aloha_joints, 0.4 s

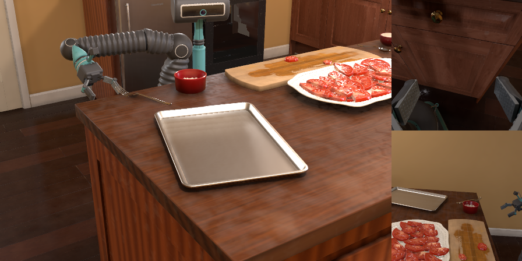R joints 60 -21 112 56 113 70, 306 -68 842, 47 73 -50, 86 -51 6, 96. Torso joints 67. Camera 1744 610 1446, -87 -23 -43, -25 97 -1
[1.048, -0.363, 1.963, 0.982, 1.965, 1.220, 1.00, 0.067]

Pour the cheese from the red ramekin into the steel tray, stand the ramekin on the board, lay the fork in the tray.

[1.048, -0.364, 1.973, 0.979, 1.960, 1.212, 1.00, 0.079]
